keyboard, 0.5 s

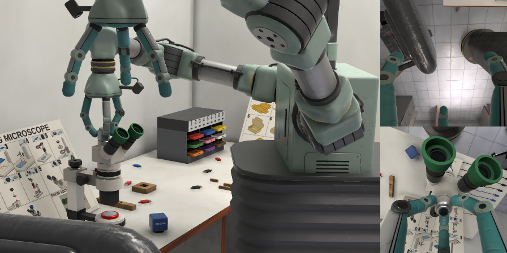R -210 329 1468, 0 100 0, -67 0 -74, 28, tips 0 -23 147, 19 12 146, -18 12 147. L -106 132 929, 1 100 0, 0 0 100, 142, tips 0 82 147, 71 -41 147, -71 -41 147. Base. Camera 638, 0 21 98, 100 -2 0

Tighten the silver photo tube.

R> s1 q56 z10 thumb 0 -2 0 index 2 2 0 middle -4 3 0
